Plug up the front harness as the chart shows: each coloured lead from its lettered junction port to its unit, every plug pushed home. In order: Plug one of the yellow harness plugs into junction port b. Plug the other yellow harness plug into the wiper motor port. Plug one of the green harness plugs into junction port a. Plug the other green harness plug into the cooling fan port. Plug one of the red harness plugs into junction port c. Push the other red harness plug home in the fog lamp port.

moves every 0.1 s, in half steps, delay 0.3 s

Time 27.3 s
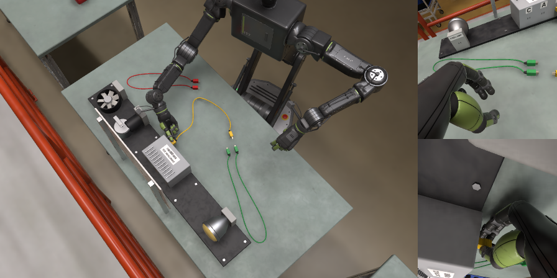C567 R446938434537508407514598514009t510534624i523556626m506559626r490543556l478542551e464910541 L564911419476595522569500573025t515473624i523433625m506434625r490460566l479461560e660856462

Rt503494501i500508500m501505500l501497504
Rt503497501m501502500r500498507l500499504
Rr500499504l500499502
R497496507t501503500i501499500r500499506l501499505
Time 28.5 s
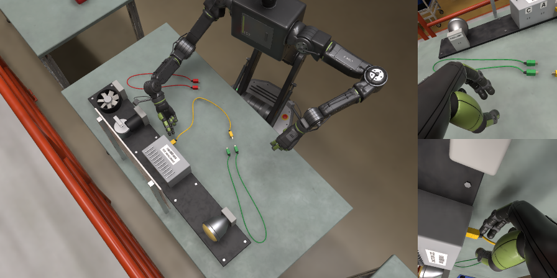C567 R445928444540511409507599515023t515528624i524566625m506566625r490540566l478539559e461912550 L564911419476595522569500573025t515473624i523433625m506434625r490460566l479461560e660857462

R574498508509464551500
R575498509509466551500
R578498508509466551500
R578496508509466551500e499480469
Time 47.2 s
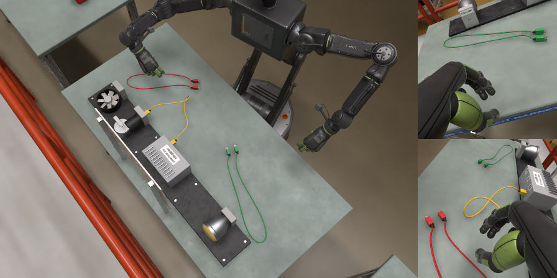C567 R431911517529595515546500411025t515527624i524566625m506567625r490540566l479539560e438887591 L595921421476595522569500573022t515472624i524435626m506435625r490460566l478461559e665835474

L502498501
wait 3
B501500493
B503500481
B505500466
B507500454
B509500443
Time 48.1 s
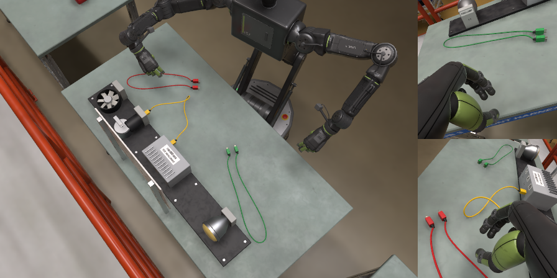C567 R431911517529595515546500411025t515527624i524566625m506567625r490540566l479539560e439887592 L594921420476595522569500572022t515472624i524435626m506435625r490460566l478461559e664835474

B511500435
B512500430
B512500429
B511500430
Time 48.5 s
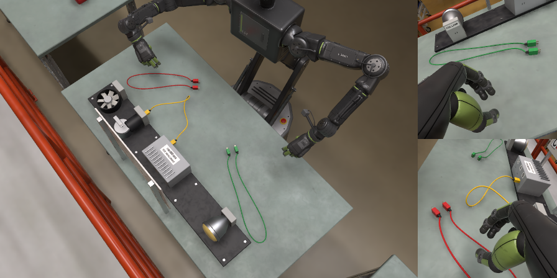C567 R426911533531595511533500406025t515527624i524566625m506567625r490540566l479539560e443887605 L574921415479595525578500563022t515472624i524435626m506435625r490460566l478461559e651835458

B510500435
B509500442
B508500452
B506500464
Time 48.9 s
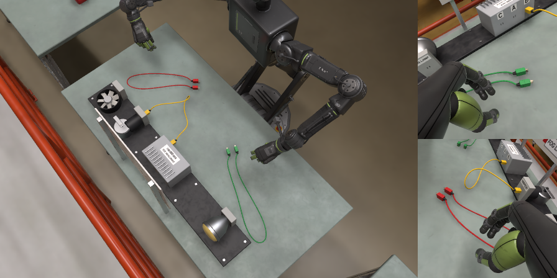C567 R421911558532595504512500401025t515527624i524566625m506567625r490540566l479539560e454887625 L540921411486595529590500544022t515472624i524435626m506435625r490460566l478461559e625835436

B504500478
hold
hold
hold
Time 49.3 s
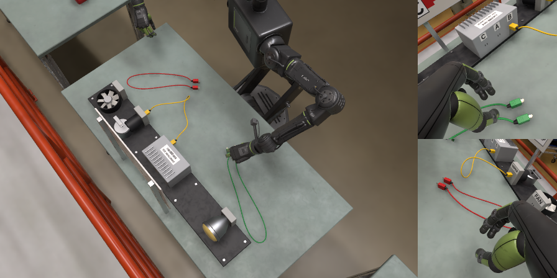C567 R421911577533595499497500400025t515527624i524566625m506567625r490540566l479539560e464887638 L517921413490595531595500530022t515472624i524435626m506435625r490460566l478461559e604835425

hold
hold
L499502502
L498516508
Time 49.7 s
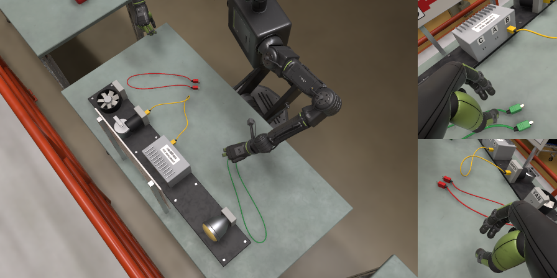C567 R421911578533595499495500400025t515527624i524566625m506567625r490540566l479539560e465887639 L515921413491595531596500529022t515472624i524435626m506435625r490460566l478461559e602835424

L495536515
L492554521
L491564524
L492566523
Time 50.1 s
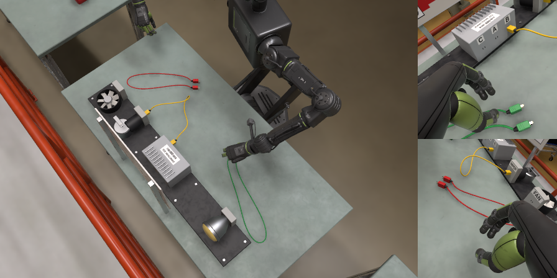C567 R421911578533595499495500400025t515527624i524566625m506567625r490540566l479539560e465887639 L514923414491595531596500529022t515472624i524435626m506435625r490460566l478461559e602836424

L492558521
L496546518
L498534514498502499500
L499522511
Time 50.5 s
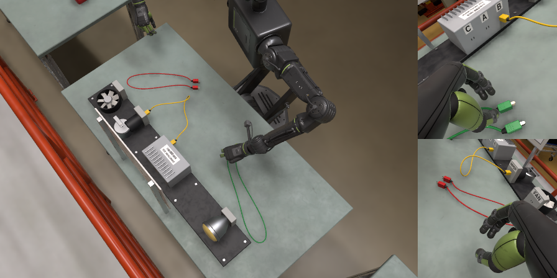C567 R421911578533595499495500400025t515527624i524566625m506567625r490540566l479539560e465887639 L512936418491594531596500529022t515472624i524435626m506435625r490460566l478461559e598844420

L501514507500500500500
hold
hold
hold
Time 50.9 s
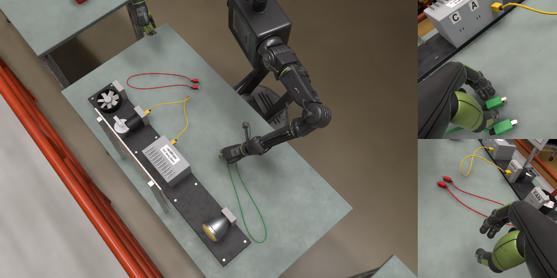C567 R421911578533595499495500400025t515527624i524566625m506567625r490540566l479539560e465887639 L511945421491595531596500528022t515472624i524435626m506435625r490460566l478461559e595849418

Lt500495500i500506500m500505500
hold
Li500506500m500505500
Lt500496500i500507500m500505500
Lt500496500i500507500m500505500
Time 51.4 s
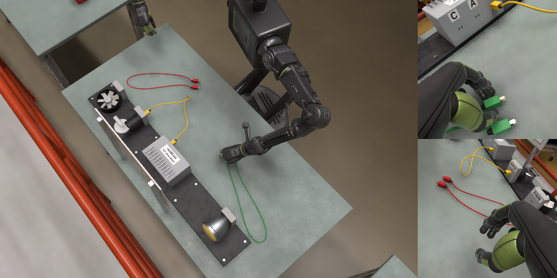C567 R421911578533595499495500400025t515527624i524566625m506567625r490540566l479539560e465887639 L511946422491595531596500528021t515471624i524436626m506435625r490460566l478461559e595850418

Lt500499500i500503499m500501500
Lt501488496i498506497m500504497r500500498
Lt503476491i497511495m499509495r500500497l501500497
Lt504469486i497515494m499513493
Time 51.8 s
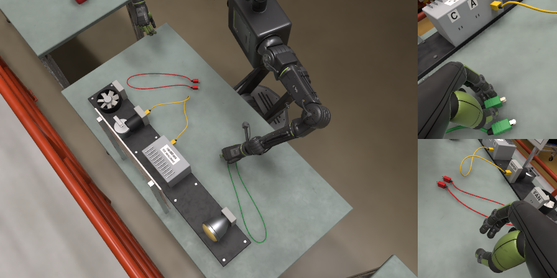C567 R421911578533595499495500400025t515527624i524566625m506567625r490540566l479539560e465887639 L511946422491595531596500528011t515468625i524442627m506441626r490460566l478461559e595850418

Lt504471487i497515493r500500497
Lt504471487i497517493m500514493r500500497l501499498
Lr500500497l501499498
Lr500500497l500500498
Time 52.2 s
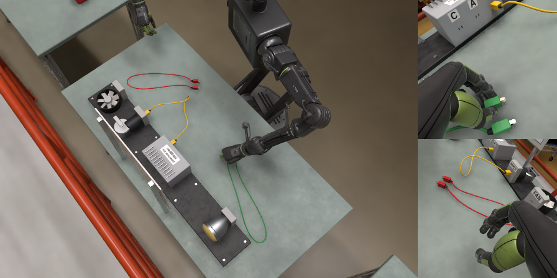C567 R421911578533595499495500400025t515527624i524566625m506567625r490540566l479539560e465887639 L511946422491595531596500528008t515466624i524443626m506442625r490460564l479461557e595850418

Lr500500497l500500498
hold
L499486502500498500500i496516493r500499497l500499498
L497464501503496499500
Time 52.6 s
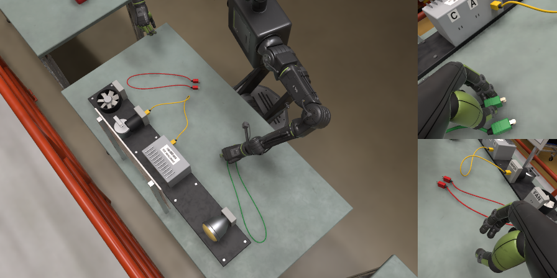C567 R421911578533595499495500400025t515527624i524566625m506567625r490540566l479539560e465887639 L511946422491595531596500528008t515465624i525443626m508442625r490460561l479460555e595850418

L492452503512490497500
L483456503526478492500r499499499l500499499
L474466503535470488500
L470478503537466487500
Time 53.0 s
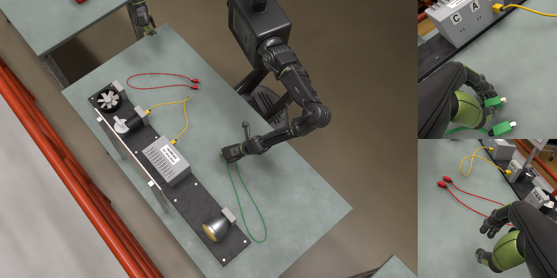C567 R421911578533595499495500400025t515527624i524566625m506567625r490540566l479539560e465887639 L511943421491594532596499530008t515465624i525443626m508442625r490459557l479459552e595847418

R502498501 L470488503539464487500t505471487r500498499
L471494504539464487500
L476494504535468488500
L482494505527476490500
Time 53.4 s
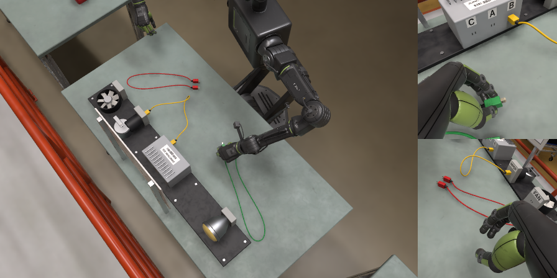C567 R421911578533595499495500400025t515527624i524566625m506567625r490540566l479539560e465887639 L505935423489585551587483546008t515465624i525443626m508442625r490459557l478458551e594847418

L485496504521480492500
L485496504520482494500
L485496504523480493500
L482496505527474490500
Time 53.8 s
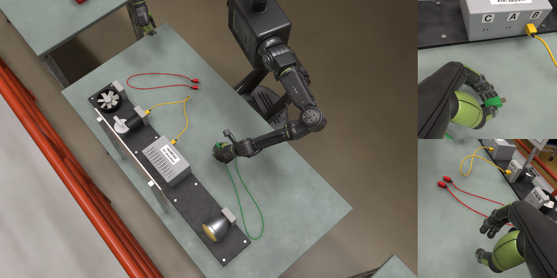C567 R421911578533595499495500400025t515527624i524566625m506567625r490540566l479539560e465887639 L499934424482570569572462558008t515465624i525443626m508442625r490457556l478458551e592855416

L477496507532470489500
L472494507539466487500
L472494509542462487500
L472496509542462487500
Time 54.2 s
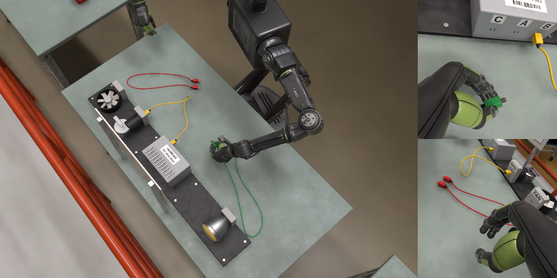C567 R421911578533595499495500400025t515527624i524566625m506567625r490540566l479539560e465887639 L495933425474558577559446560008t515465624i525443626m508442625r490457556l478458551e591861416

L473496510543462485500
L473496511543462485500
L471494511542462487500t506471487m497515493
L471496511543460485500
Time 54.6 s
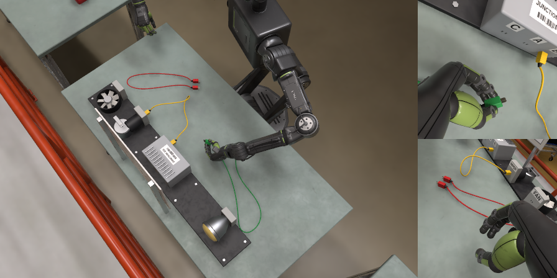C567 R421911578533595499495500400025t515527624i524566625m506567625r490540566l479539560e465887639 L488931427456536582537424553008t515465624i525443626m508442625r490457556l478458551e589869416

L467500509543460485500
L463506507542462487500m500513493
L462514502539464487500
L461520495534470489500
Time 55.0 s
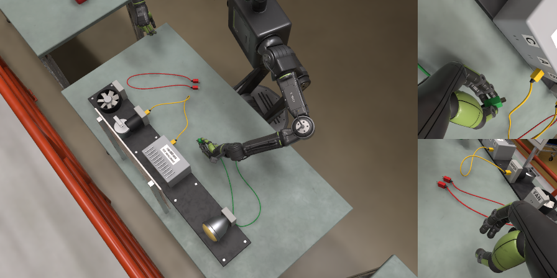C567 R421911578533595499495500400025t515527624i524566625m506567625r490540566l479539560e465887639 L480930429436516575514406532008t516466624i525443626m505442625r490457556l478458551e587874417

L464522492524478491500
L474524490512488494500
L485518491
L495508496500500500500t502470487i495517493m501512495
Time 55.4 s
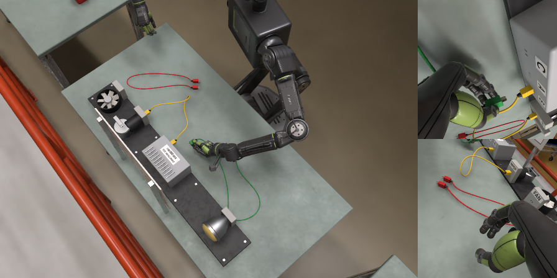C567 R421911578533595499495500400025t515527624i524566625m506567625r490540566l479539560e465887639 L471932428419503558499400504008t517466624i525443626m504443624r490457556l478458551e582883418

hold
hold
hold
hold
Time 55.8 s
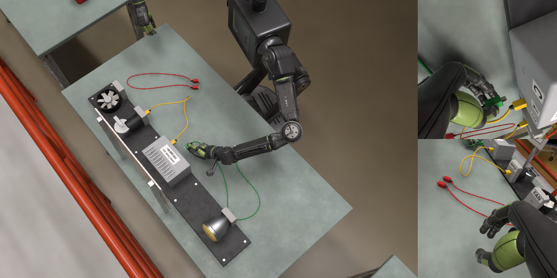C567 R421911578533595499495500400025t515527624i524566625m506567625r490540566l479539560e465887639 L466937426416502554497400499008t517466624i525443626m504443625r490457556l478458551e577888419

L500498500
L497498496
L494498495498498499500
L492498494t501471487m500512493
L493498497498500499500
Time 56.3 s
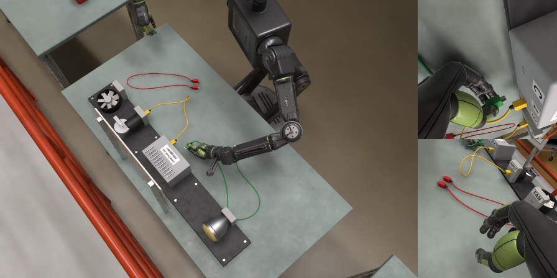C567 R421911578533595499495500400025t515527624i524566625m506567625r490540566l479539560e465887639 L466937426416502554497400499008t517465624i523442626m505443625r490457556l478458551e577888419

L493498497
L494498495499500497500
L494498493
L492498494498500499500
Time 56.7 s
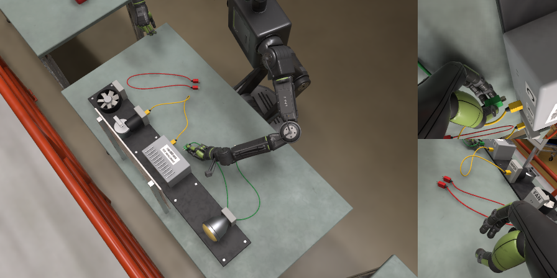C567 R421911578533595499495500400025t515527624i524566625m506567625r490540566l479539560e465887639 L464937425416503554496400500008t516465624i523442626m505443625r490457556l478458551e576888419

L492498494
L494498495
L494498495
L494498495t500471487
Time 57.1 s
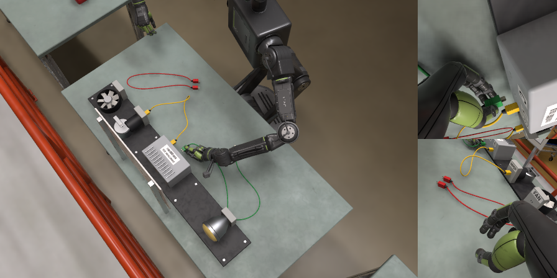C567 R421911578533595499495500400025t515527624i524566625m506567625r490540566l479539560e465887639 L463937423416505554495400501008t516465624i523442626m505442625r490457556l478458551e573889419

L494498495498498499500
L494496495
L494496495
L494498495
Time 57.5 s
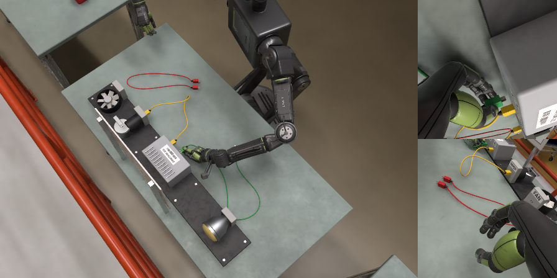C567 R421911578533595499495500400025t515527624i524566625m506567625r490540566l479539560e465887639 L461937422416505554495400501008t516465624i523442626m505442625r490457556l478458551e571890419

L495498496
L495496496
L493494492
L491492491499500502500
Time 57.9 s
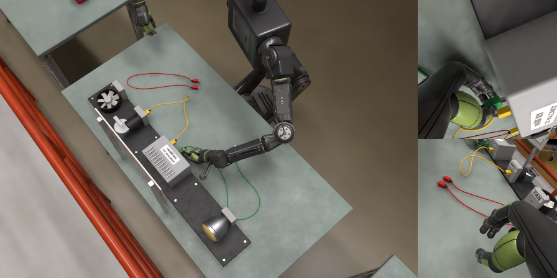C567 R421911578533595499495500400025t515527624i524566625m506567625r490540566l479539560e465887639 L459937420416506553494400502008t514465624i523443626m505442625r490457556l478458551e569890419

L487490490
L486490487t505473488m500516493
L484490486
L484488488t509473488
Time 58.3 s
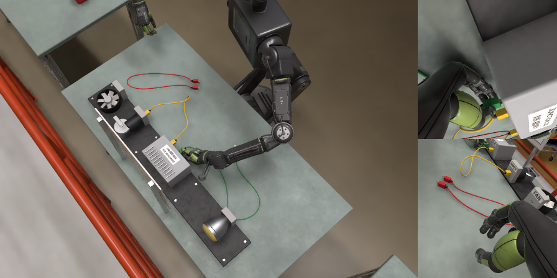C567 R421911578533595499495500400025t515527624i524566625m506567625r490540566l479539560e465887639 L458937420416506554494400502008t512465624i523443626m505440625r490457556l478458551e568891419

L484486488
L484486486
L483486485t511474489m499518491
L480486486t510474489i498516493m500517492
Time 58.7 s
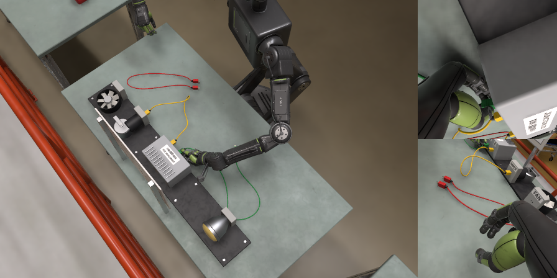C567 R421911578533595499495500400025t515527624i524566625m506567625r490540566l479539560e465887639 L457938419416507555493400502007t509463623i523443626m506440626r490457556l478458551e566892420

L500500500500500500500
hold
hold
hold
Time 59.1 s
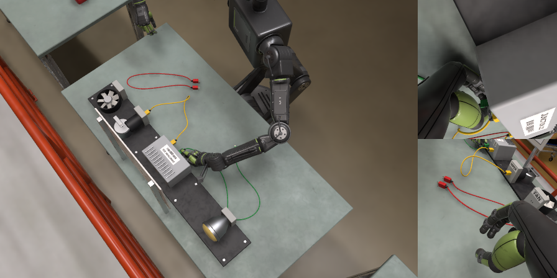C567 R422911578532595499495500400025t515527624i524566625m506567625r490540566l479539560e465887639 L457938418417507555493400502007t507463623i523443626m505439626r490457556l478458551e564892420

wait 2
L498496499
L502496501
L504496502
L505496503
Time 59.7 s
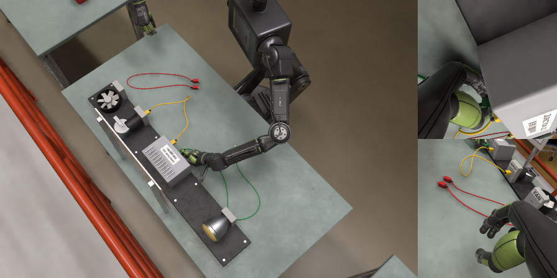C567 R421911578533595499495500400025t515527624i524566625m506567625r490540566l479539560e465887639 L457938419417507556492400501006t509464623i525444625m509440626r490457556l478458551e565892420

hold
hold
Lt506479492i496511496m497513494
Lt502493498i499504499m499504498
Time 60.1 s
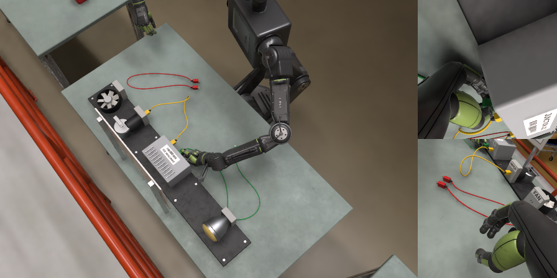C567 R421911578533594499495500400025t515527624i524566625m506567625r490540566l479539560e465887639 L457938419417507555493400501007t510464623i525444626m509440626r490457556l478458551e566892420

L502498501t500501500i500499500m500499500
Lt500503500i501497500m501497500
Lt500505500i500495500m501495500
Lt503506500i500493499m499496499r500502503l500501501
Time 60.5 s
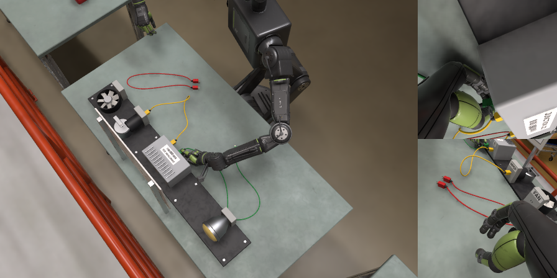C567 R421911578533595499495500400025t515527624i524566625m506567625r490540566l479539560e465887639 L457938419417507555493400502008t510464623i525443626m508439626r490457556l478458551e566892420

Lt504504501i499495499m498498499r500503504l500502505
Lm498501500r500501505l500501504
Lt502502501i499498500m499499500r500501503l500501503
Lm499498499r500500502l501500502
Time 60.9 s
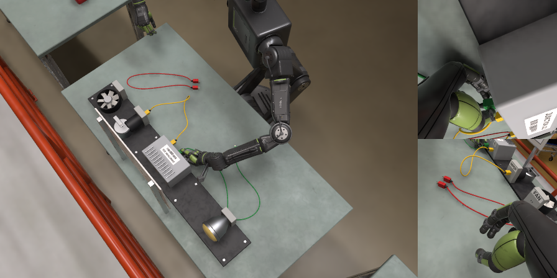C567 R421911578533595499495500400025t515527624i524566625m506567625r490540566l479539560e465887639 L458938419417507555493400502018t511469623i525438626m509435626r490457556l478459551e566892420

Lt501501500m499499499r500500502
Lm499499500r500500502l501500502
Lr500500502
Lm499498501r500500502l500500502
Lr500500502
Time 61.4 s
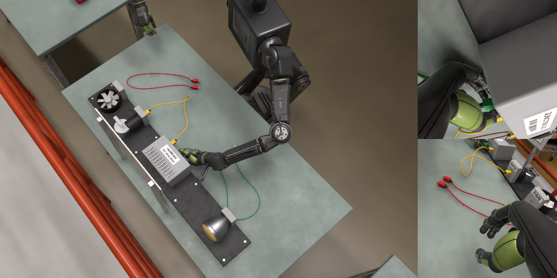C567 R421911578533595499495500400025t515527624i524566625m506567625r490540566l479539560e465887639 L457938419417507555493400502023t515472624i524434625m507435625r490459562l479460557e566892420

L504498502r500500502
L508496506503496508500m500498500l500501501
L511494510506494516500
L508496506503496512500
Lm501499500
hold
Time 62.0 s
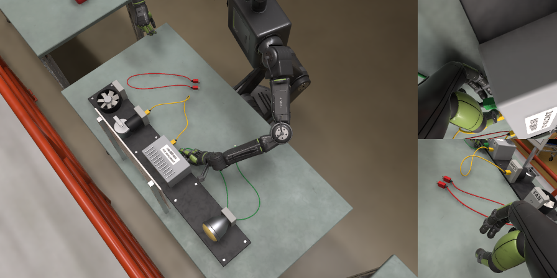C567 R421911578533595499495500400025t515527624i524566625m506567625r490540566l479539560e465887639 L458937419416505554495400501024t515472624i524434625m506433625r490459566l478461559e568892420

hold
Lt500495500i499504500m500505500
hold
Li500504500m500501500
Lt500496500i500504500m500498500
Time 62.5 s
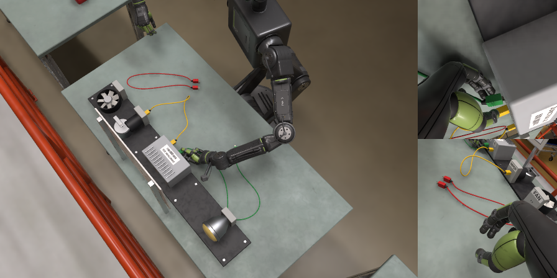C567 R421911578533595499495500400025t515527624i524566625m506567625r490540566l479539560e465887639 L459937420415500553500400499024t515472624i524434625m506433625r490459566l478461560e570893420

Lt500496500i500505500
Lt500496500i499500500
L502496501t500496500i500499500
Lt500500499i500502500m500501500
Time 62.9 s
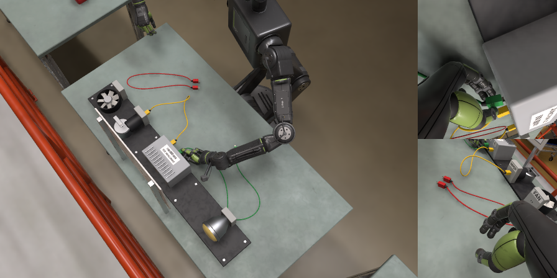C567 R421911578533595499495500400025t515527624i524566625m506567625r490540566l479539560e465887639 L459937420415500553500400499016t515467624i524438625m506435625r490459566l478461560e570893421

Lt501490497i499509498m500506498r500500499l501499499
Lt502480492i498515495m499512496r500500497l501500497
Lt504472487i497517493m499514494
Lr500500497l501500497
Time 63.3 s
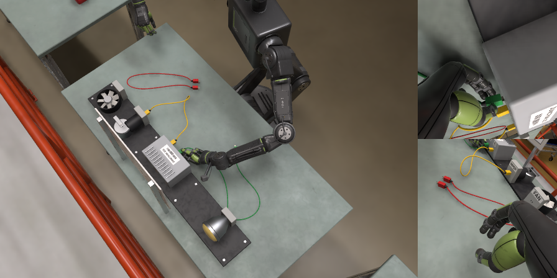C567 R421911578533595499495500400025t515527624i524566625m506567625r490540566l479539560e465887639 L459937420415499553500400499013t515464624i524437626m506434626r490459566l478461560e570893420

Lt504473487i497517494r500500497l501499497
Lt503476490i497515495m500510496
Lt502482493i498513496m500507497r500500497l500500498
Li498513495l500500498
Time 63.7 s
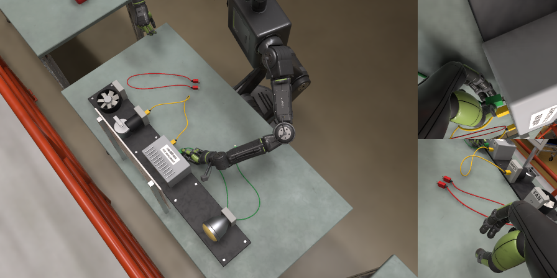C567 R421911578533595499495500400025t515527624i524566625m506567625r490540566l479539560e465887639 L459937420415500553500400499008t515462623i524440626m506438625r490460563l479461557e570893420

Lr500499497l500500498
Ll500499498
L502496501504498497500t503478491i497514495m500509496
L499494502504496495500t503476489i497516494m500511495r499499498l500499499
L499494502504498495500t503477490i497515494m499510496l500499499
